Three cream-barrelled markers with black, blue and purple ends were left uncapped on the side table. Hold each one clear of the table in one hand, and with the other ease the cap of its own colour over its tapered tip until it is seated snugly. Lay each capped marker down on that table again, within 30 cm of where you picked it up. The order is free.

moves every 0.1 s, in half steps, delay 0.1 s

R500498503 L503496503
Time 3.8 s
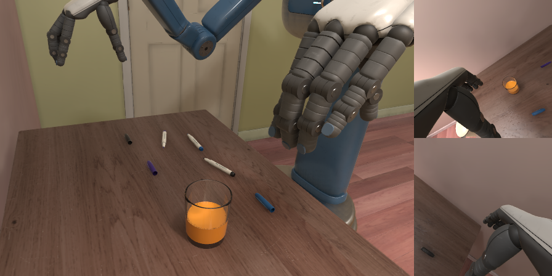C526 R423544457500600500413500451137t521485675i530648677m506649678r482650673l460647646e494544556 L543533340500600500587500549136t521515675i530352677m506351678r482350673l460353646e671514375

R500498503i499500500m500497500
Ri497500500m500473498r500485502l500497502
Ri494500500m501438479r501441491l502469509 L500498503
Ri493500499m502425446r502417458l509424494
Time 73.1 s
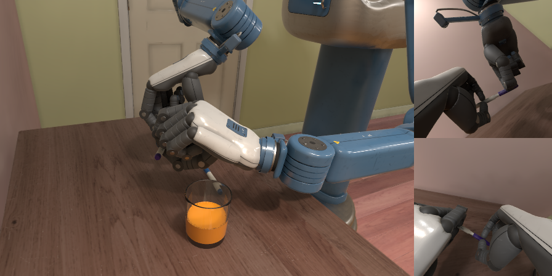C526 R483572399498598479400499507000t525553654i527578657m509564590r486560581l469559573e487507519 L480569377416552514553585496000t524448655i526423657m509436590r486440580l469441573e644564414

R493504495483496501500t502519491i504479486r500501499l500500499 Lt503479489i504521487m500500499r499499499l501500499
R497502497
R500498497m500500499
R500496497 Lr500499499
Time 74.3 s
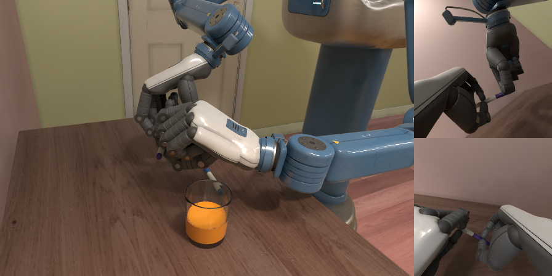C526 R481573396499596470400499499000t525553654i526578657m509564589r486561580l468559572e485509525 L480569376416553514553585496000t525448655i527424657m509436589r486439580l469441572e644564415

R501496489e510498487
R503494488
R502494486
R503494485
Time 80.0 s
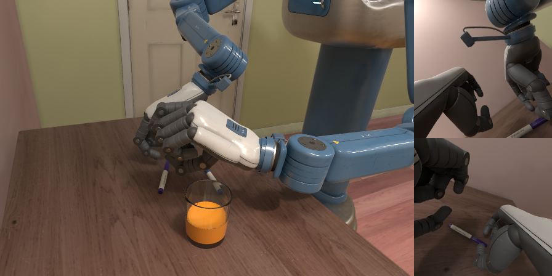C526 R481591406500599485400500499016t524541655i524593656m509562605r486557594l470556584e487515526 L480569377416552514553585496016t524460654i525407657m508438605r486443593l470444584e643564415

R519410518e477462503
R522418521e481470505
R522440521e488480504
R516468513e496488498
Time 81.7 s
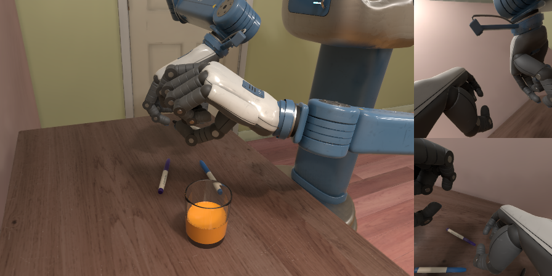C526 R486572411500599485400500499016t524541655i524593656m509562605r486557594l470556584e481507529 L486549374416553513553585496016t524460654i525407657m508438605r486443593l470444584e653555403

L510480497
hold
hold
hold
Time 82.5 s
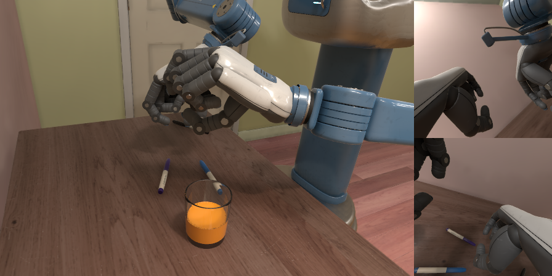C526 R486572411500599485400500499016t524541655i524593656m509562605r486557594l470556584e481507529 L488544372416553514553585496016t524460654i525407657m508438605r486443593l470444584e655552401

hold
hold
hold
hold
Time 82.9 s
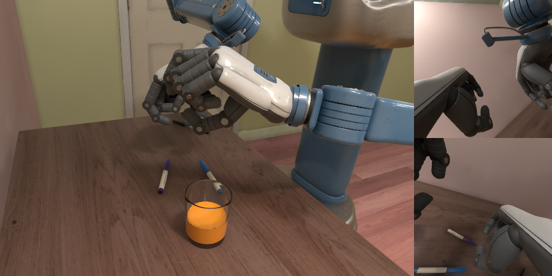C526 R486572411500599485400500499016t524541655i524593656m509562605r486557594l470556584e481507529 L488544372416553514553585496016t524460654i525407657m508438605r486443593l470444584e655552401

done
